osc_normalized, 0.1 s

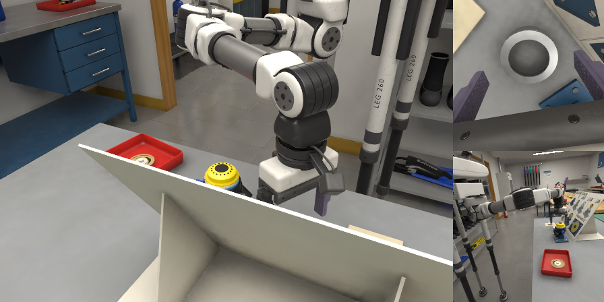R 721 258 59, -1 1 -100, 95 -30 -1, 100. Camera 1105 471 462, -62 -58 -53, -67 74 -3

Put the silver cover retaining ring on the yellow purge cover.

[0.000, 0.000, -0.008, 0.000, 0.001, 0.008, -0.81]
